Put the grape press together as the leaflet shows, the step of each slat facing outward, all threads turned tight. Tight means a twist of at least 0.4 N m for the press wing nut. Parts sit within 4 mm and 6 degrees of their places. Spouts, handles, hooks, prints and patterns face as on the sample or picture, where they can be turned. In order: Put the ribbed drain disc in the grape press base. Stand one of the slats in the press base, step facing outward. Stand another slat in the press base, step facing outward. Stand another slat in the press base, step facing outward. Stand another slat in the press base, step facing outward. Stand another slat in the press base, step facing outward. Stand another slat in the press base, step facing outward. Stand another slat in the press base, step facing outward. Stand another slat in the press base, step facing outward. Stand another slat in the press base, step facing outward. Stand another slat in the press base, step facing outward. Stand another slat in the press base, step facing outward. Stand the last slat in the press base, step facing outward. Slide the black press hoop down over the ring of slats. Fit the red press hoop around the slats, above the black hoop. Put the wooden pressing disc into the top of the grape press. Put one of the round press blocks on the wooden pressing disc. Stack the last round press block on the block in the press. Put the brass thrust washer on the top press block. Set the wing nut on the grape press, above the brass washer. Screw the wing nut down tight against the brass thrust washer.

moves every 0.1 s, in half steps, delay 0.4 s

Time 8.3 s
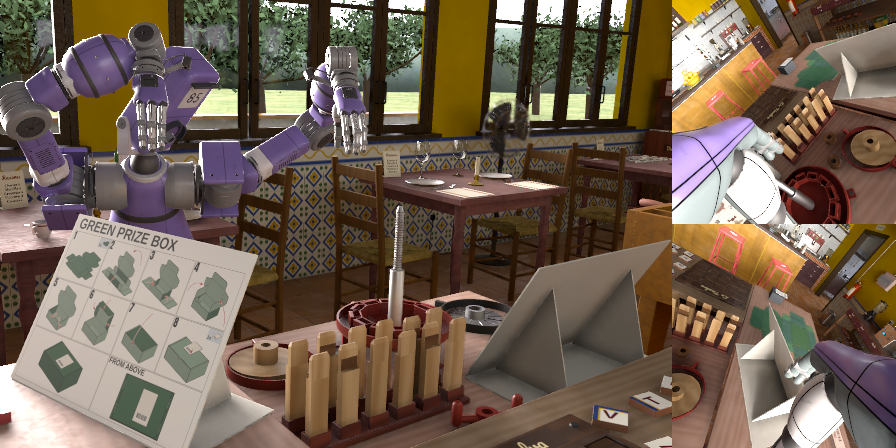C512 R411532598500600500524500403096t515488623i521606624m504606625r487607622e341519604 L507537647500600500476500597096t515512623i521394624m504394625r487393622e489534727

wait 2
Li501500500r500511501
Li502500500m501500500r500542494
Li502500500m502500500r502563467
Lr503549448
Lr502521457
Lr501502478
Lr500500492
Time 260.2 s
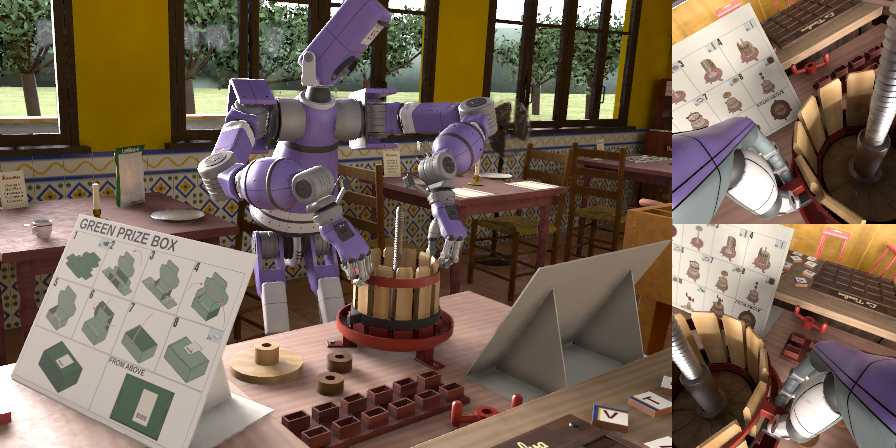C512 R515602601513592537559523423010t516531626i521556623m504556623r490541562e436557649 L563602635476596512446477581010t515469626i520443624m505443623r490460562e598522709

R437486469497514492500t500485499i502521501m501520501 L576482525492506503500r500500503
R423516469494524489500t500484499i502520500m501519500r500500502 L593504525486508504500i502498501m501498501e537510575
R417544474494530487500t500488500i501514500m501513500e419524530 L602526522484510504500t501499500i501499500e530520570
R416558478494532485500i501506500m501506500 L602538518484512504500e523528561
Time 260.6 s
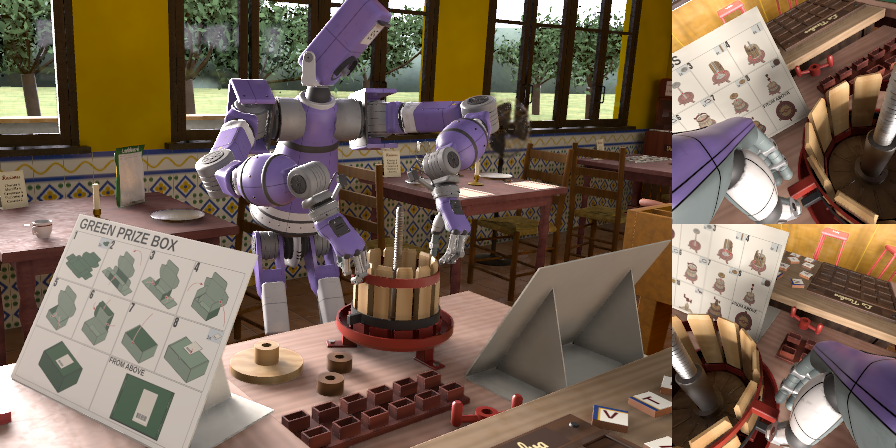C512 R512599599514592537559522422028t515523625i521567625m505567625r490541564e435555649 L567598636476596511447477582026t514475625i521434625m505434624r490460563e600521712

R413558474491534483500i501500500 L606542517484512504500e518530554
R418560476492532485500i500499500 L602542520484512504500e512528543
R418562478494532485500 L604542519482512505500
R422556477492532485500 L601536516482510505500
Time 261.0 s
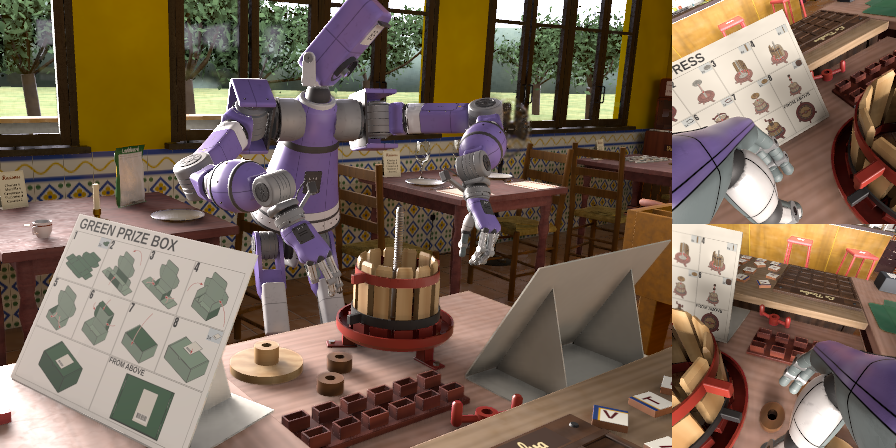C512 R495604593528592529545514412068t515506624i523590626m506589625r490540566e421558653 L587600641474596504453484587030t515476625i523431625m506431625r490460565e607523727

R424558481494530487500 L596540518486510502500
R445540484494522489500 L572528512488508502500
R466524489497514492500 L546518508490506501500
R483514494 L523508505
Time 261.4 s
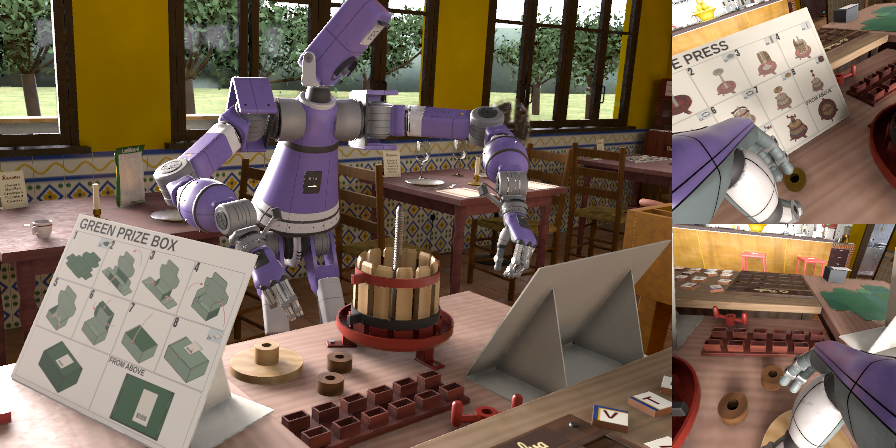C512 R478617587544589514523505403070t515505624i524590626m507589625r490540566e407564662 L609609644470595495462493592030t515476625i523431625m506431625r490460566e610530737

L506502501
R500500500
hold
hold
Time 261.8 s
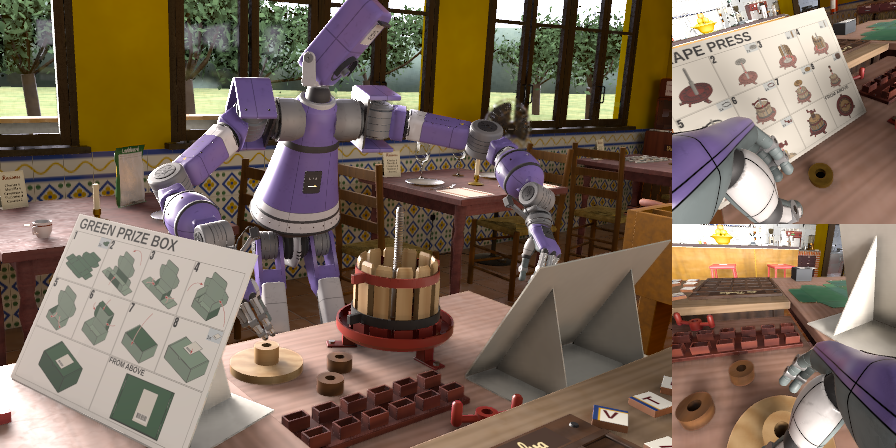C512 R467624584552586505508500400070t515505624i524590626m507589625r490540566e402567668 L623615647467594488466500594030t515476625i523431625m506431625r490460566e610539739

hold
R498516500
R498532500
R500544500
R500544500
R498540500
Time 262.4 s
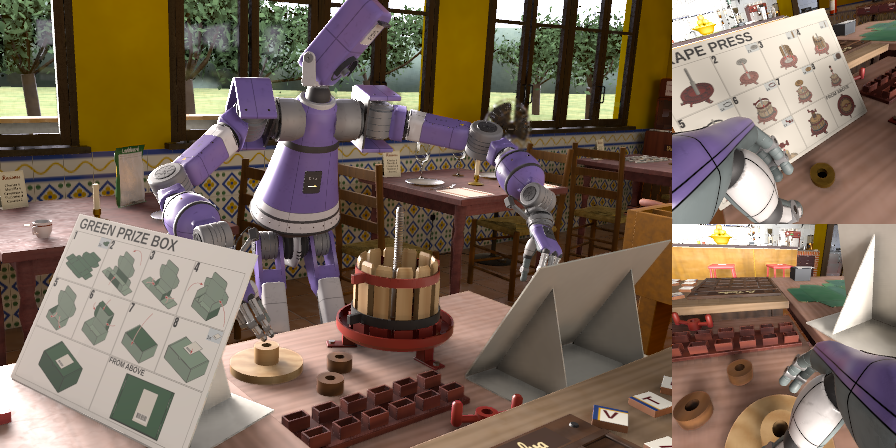C512 R467624584552586505508500400070t515505624i524590626m507589625r490540566e402567668 L623615647468594488467500594030t515476625i523431625m506431625r490460566e610540739

R500532500
R500518500
hold
hold
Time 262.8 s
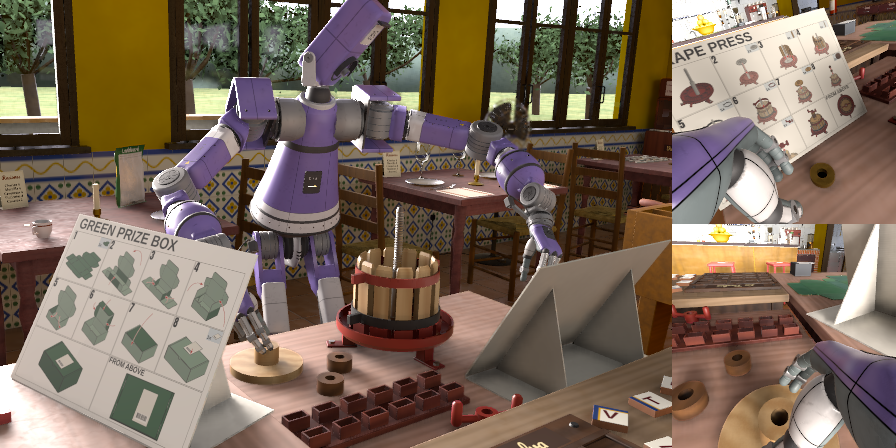C512 R467633584552586505509500400070t515505624i524590626m507589625r490540566e405571668 L623615646468594488467500594030t515476625i523431625m506431625r490460566e610540739

hold
Rt500505500i500496500m500494500
Rt500511500i500490500m500489500
Rt500511500i500489500m500488500
Rt500511500i500489500m500490500
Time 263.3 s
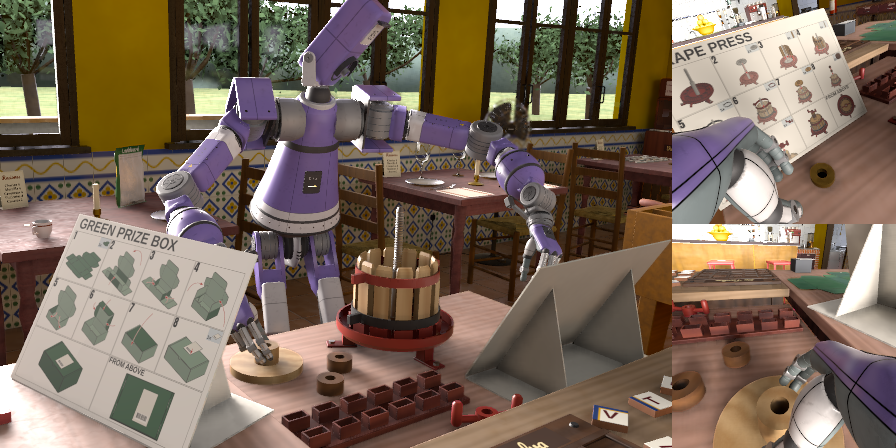C512 R467637584552586505508500400070t515505624i524590626m507589625r490540566e407573668 L623615646468594488467500594030t515476625i523431625m506431625r490460566e610540739

Rt500503500i500495500m500498500
Rt500498500i500499500
Rt501515498i499493499m499492498r500500499
Rt502532492i499485497m499484495r500500497
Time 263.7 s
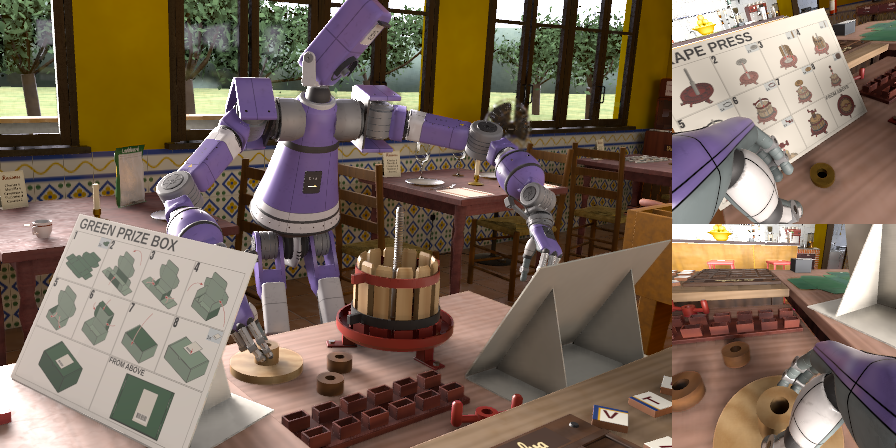C512 R467637584551586505508500400049t515515625i524579626m507578625r490540566e407573668 L623615647468594488467500594030t515476625i523431625m506431625r490460566e610540739

Rt504542485i498479494m499479492
Rt504539486m500481493r500500497
Ri498478494m500479493r500500497
Rt503534489i498480495m500481495
R500490500t502527493i498484497m500485497r500500497
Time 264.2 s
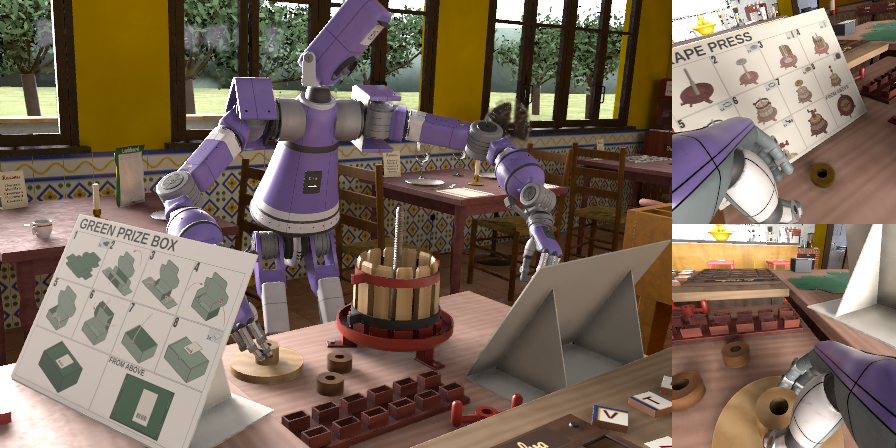C512 R467637584551586505508500400042t515518624i524575626m506575625r490541564e407573668 L623615647468594488467500594030t515476625i523431625m506431625r490460566e610540739

R500474500t501519496i499489498m500489498
R502444500t500512498i499492499m500492498r500501497
R506414501t500510498i499493499m500493498r500501497e467462497
R515394508501500496500t501509498i499494499m500494498e467456495
R531394520507496491500t502512498r500501499e475462494
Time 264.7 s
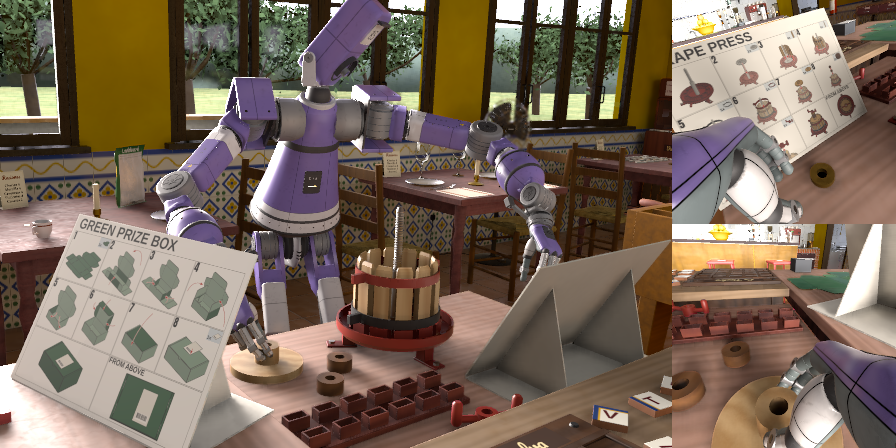C512 R467637584551586505508501400041t515518624i524575625m506575625r490541560e406572668 L623615646468594488467500594030t515476625i523431625m506431625r490460566e610540739

R544402526508494489500t502518497i499492498m500492498e487470492
R548404527510494488500t503527494i499487497m500488496
R548402525510494488500t504533491i498484496m500485495
R548406527511494490500
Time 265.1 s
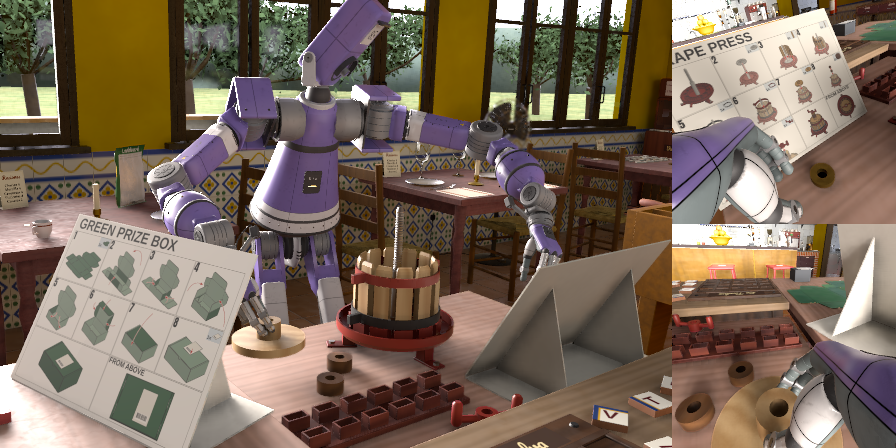C512 R468620584552585505508500400043t514516624i524574626m506575625r490542557e400566668 L623615646468594488467500594030t515476625i523431625m506431625r490460566e610540739

R548404527508496489500t504531492r500501500
R550402527508494489500t504529493i499485497m500486496
R548404527510494488500t503526494i499487497m500488497
R548406527510494488500t503522495i499489498m500489497
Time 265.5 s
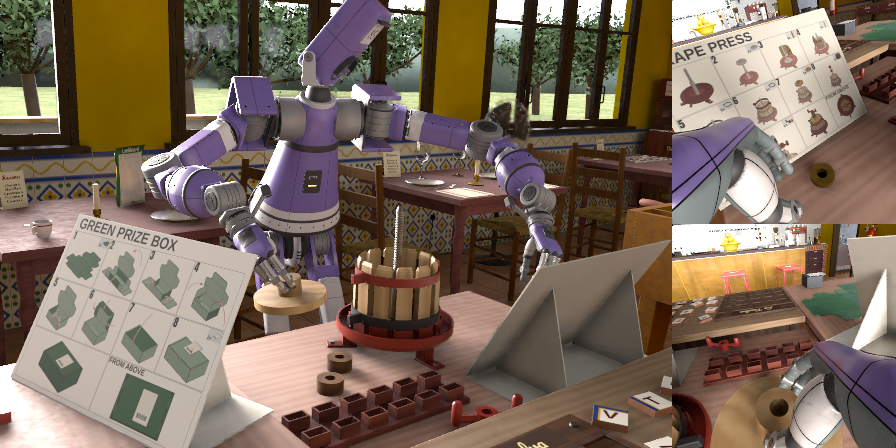C512 R479599590559580513513507401042t514517624i524574625m506574625r490542556e399560666 L623615647468594488467500594030t515476625i523431625m506431625r490460566e610540739

R548406527508494489500t503519497i498490499m500491498e521476475
R548404525508496489500t503516497i498492498m500492498e525472474
R548404527510496488500t503515497i499492498e530474473
R548406527510494488500t503514498i499493499m500493499e534474473
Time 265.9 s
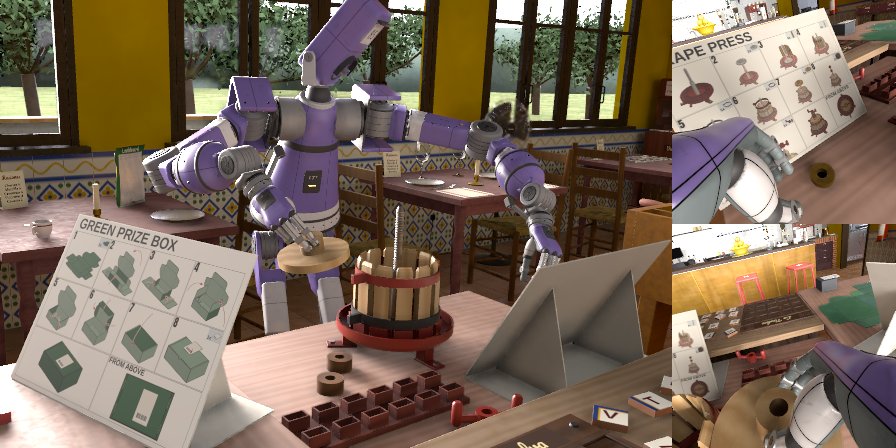C512 R490578596564574520517512402042t514517624i524574625m506574625r490543556e401556662 L623615646468594488467500594030t515476625i523431625m506431625r490460566e610540739

R550408527510494488500t502517497i499491498m500492498
R552406527508494487500t503525495i499487498m500488497
R559422530507496491500i499487497
R568450535502500498500
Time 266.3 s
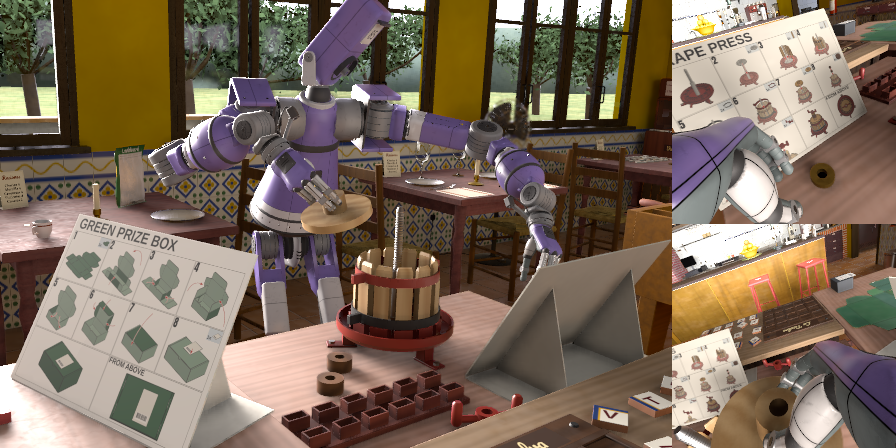C512 R501557602569567527521517404042t515517624i524574625m506574625r490543556e407550656 L623614646468594488467500594030t515476625i523431625m506431625r490460566e610540739

R574482536491504509500t503522495m500489497
R574518534479512525500t503521496i498489498
R569546530472516532500t502520496m500490497
R569564530469516535500
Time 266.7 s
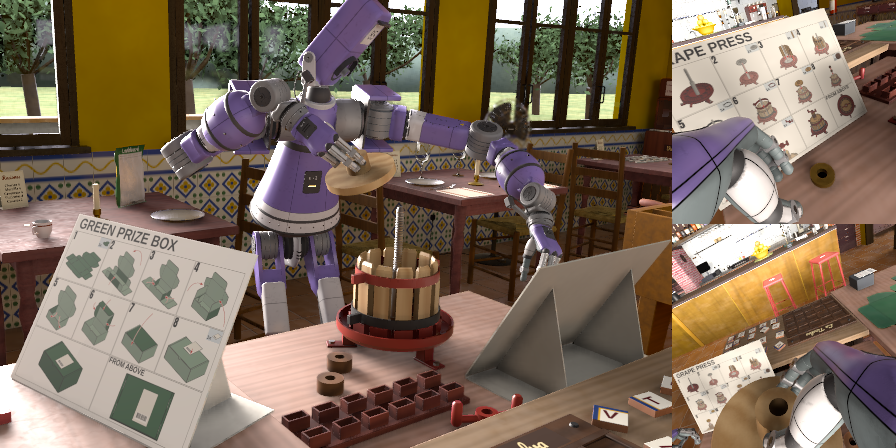C512 R513538609573559534527522406042t515518624i524574626m506574625r490543556e416544650 L623615646468594488467500594030t515476625i523431625m506431625r490460566e610540739

R558562524474514530500t502519496m500491497
R541546518481510521500i499490498e550494495
R522526509490506512500e528494498
R507510503495502505500t502520496i499489498
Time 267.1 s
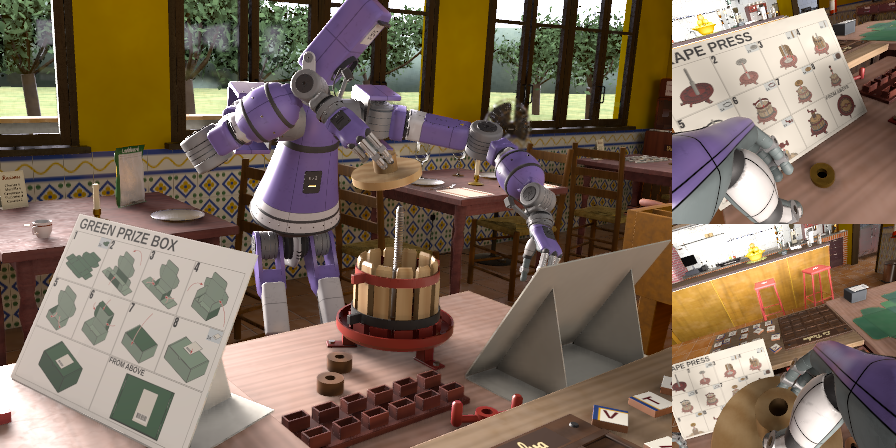C512 R529541616564574521517513402042t515517624i523574626m506574625r490543556e429541646 L623615646468594488467500594030t515476625i523431625m506431625r490460566e610540739

Rt502521496m500490498
Rt502522496i499488498
hold
R498502500t502520496i499489498
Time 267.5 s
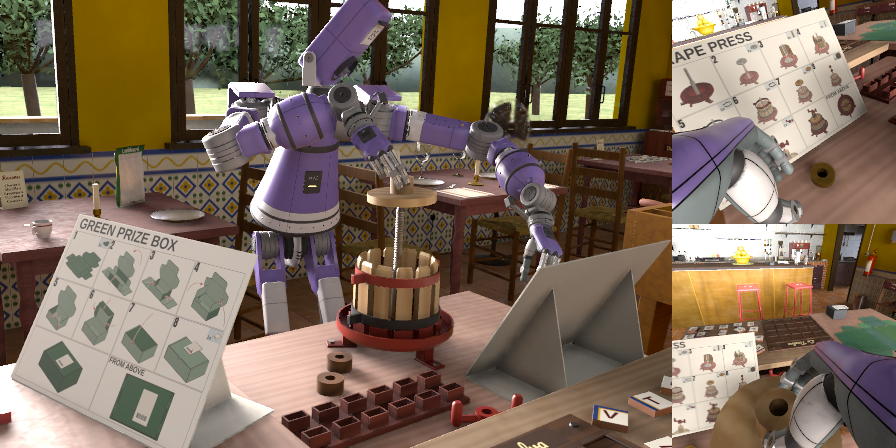C512 R538552619552585505508500400042t515517624i523574626m506574625r490543556e440540644 L623615646468594488467500594030t515476625i523431625m506431625r490460566e610540739

R498510500500500502500t502519496i498490498m501491497
R498516500t502517497i498491498m501492497
R500522500t502516497i499491498
R498524500m500493498
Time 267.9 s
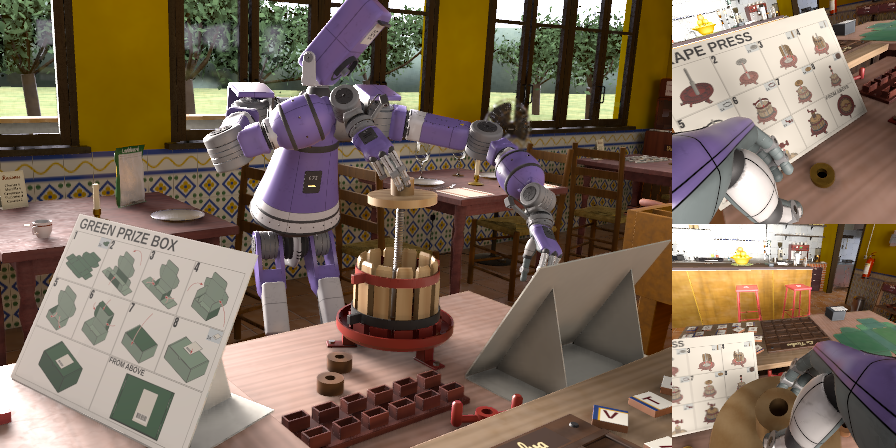C512 R538552619552586504508500400042t515517625i524574626m506574626r490543556e440540644 L623615646468594488467500594030t515476625i523431625m506431625r490460566e610540739

R498524500t502519497m500492498
R500524500t502521496i499490498m500491498
R500522500t502522496i498489498
R500514500
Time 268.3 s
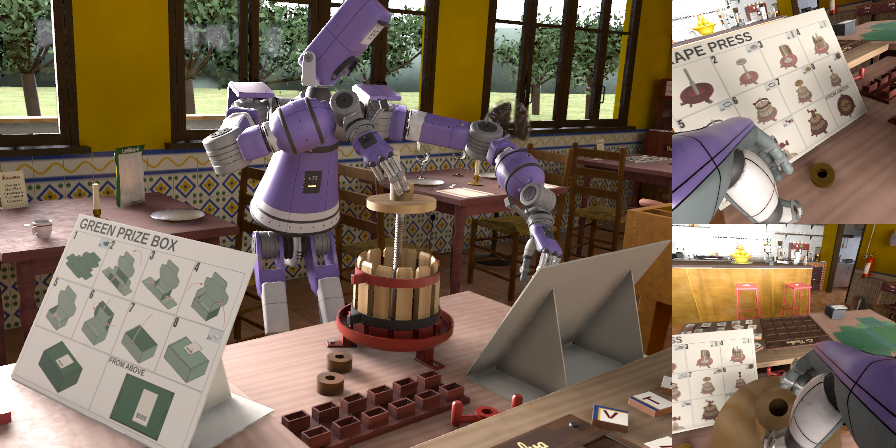C512 R537556619551586504508500400042t515517625i523574626m506574625r490543556e440542645 L623615646468594488467500594030t515476625i523431625m506431625r490460566e610540739

Rt502520496m500490497
hold
hold
R500512500t502518496i499490498m500491497
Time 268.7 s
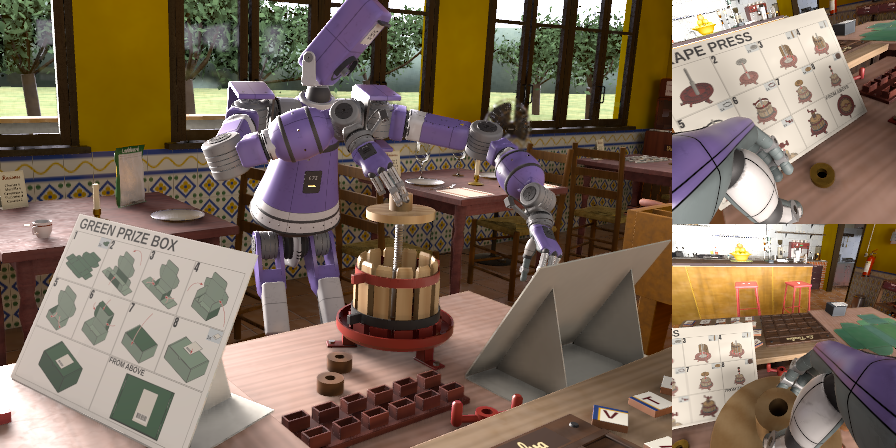C512 R537561619551586504508500400042t515517625i524574626m506574625r490543556e439545645 L623615646468594488467500594030t515476625i523431625m506431625r490460566e610540739

R500528500
R500546500e491520505
R500554500t502522495i499489497m500490497e489524508
R498562500t503525494i499487497m500489497e491530509
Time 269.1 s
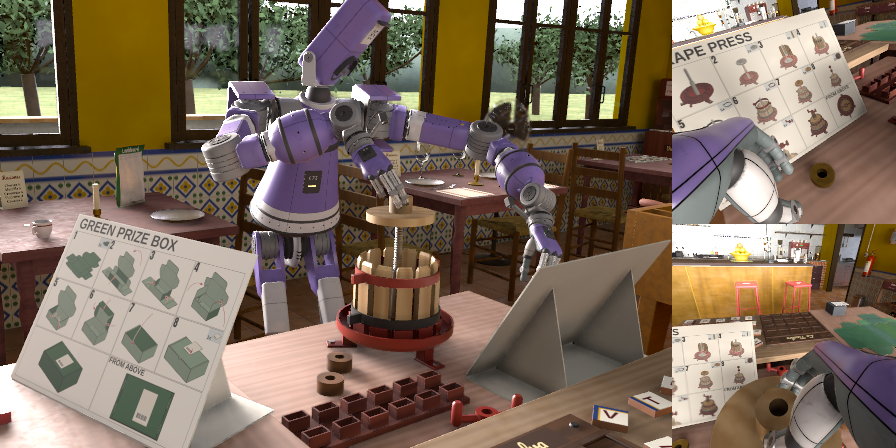C512 R537562619551586504508500400042t515517625i523574626m506574625r490543556e439545646 L623615646468594488467500594030t515476625i523431625m506431625r490460566e610540739

R498564500t503527494m500488497e491532509
R500562500t503527493i498486497e494530511
R500558500e495528511
R500546500t503525494i498487497e497522508
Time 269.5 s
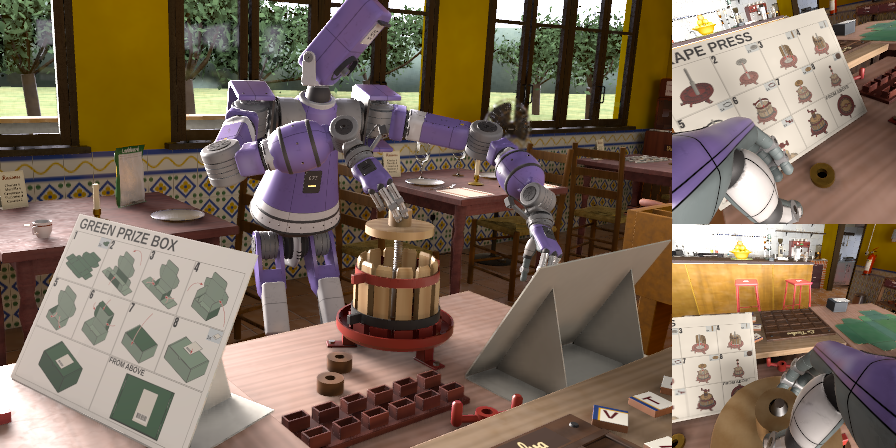C512 R537571619551586504508500400042t515517624i523574625m506574625r490543556e437550647 L623615646468594488467500594030t515476625i523431625m506431625r490460566e610540739

R500534500t503524495i499487498m500489497e497518507
R500522500t502522496i499488498e499510504
R500516502t502521496i499489498m500490497
R498508500t502518497i498490498m500491498
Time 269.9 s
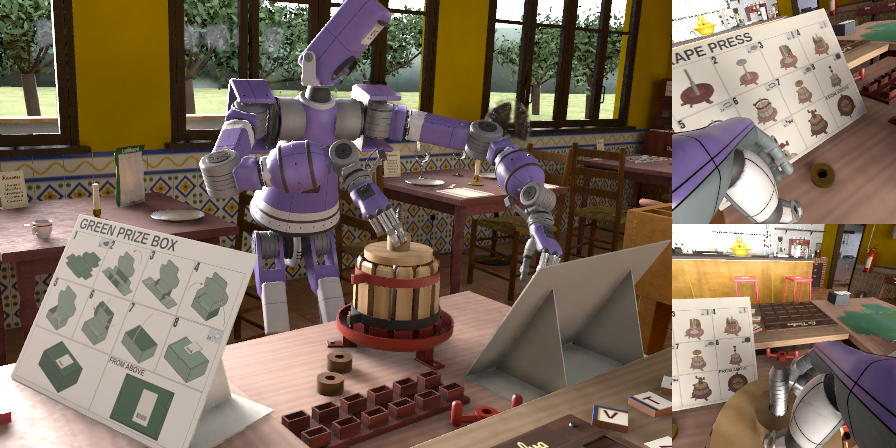C512 R537585619551586504508500400042t515517624i523574625m506574625r490543556e436556649 L623615646468594488467500594030t515476625i523431625m506431625r490460566e610540739

Rt502516497i499491498m501492498
Rm501493498
Rt501516497
R500500500t500520496i498490498m500491498
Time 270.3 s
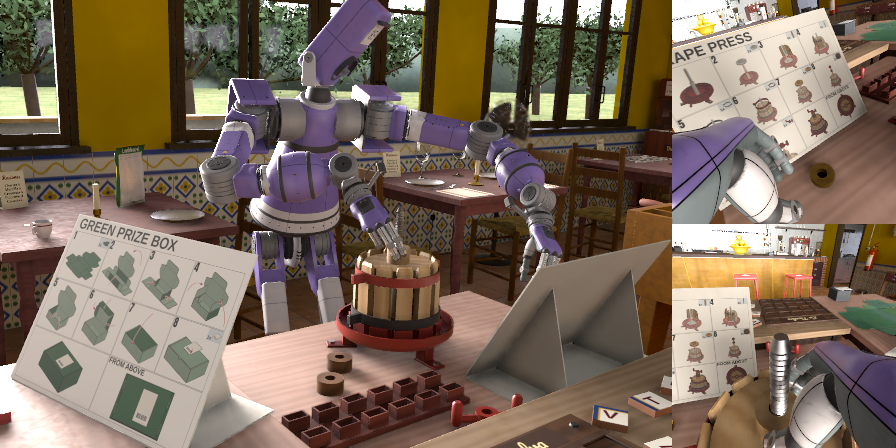C512 R537591619551586504508500400042t515517624i524574626m506574625r490543556e436559650 L623615646468594488467500594030t515476625i523431625m506431625r490460566e610540739

R500498500t500523495i498489497m500490497 L500498500
Rt501524495i498488498e501508494 L500496500e505500503
R502498500m500489497e503516490 Le507506507
Rt502525495i498487498e502522488 Le510514511
Rt501524495e502524486 Le508516511
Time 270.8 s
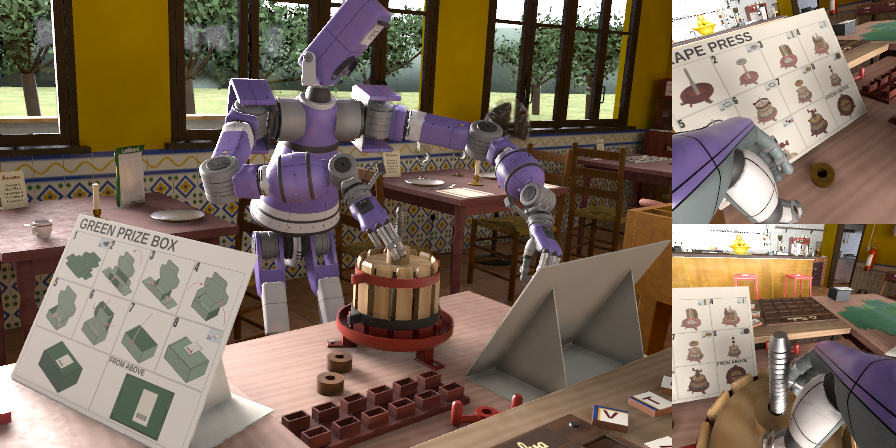C512 R537591619551586504508500400042t516517624i524574625m507574625r490543556e436559650 L623615647468594488467500594030t515476625i523431625m506431625r490460566e610540739

R500498500t501523495i499488497e504526485 Le508520513
Rt501522496i499489498m500490498e504526485 Le508524513
Rt501520496m500491498e504524487 Le506524511
R500500500i498490498e505524489 L500500498e505524509
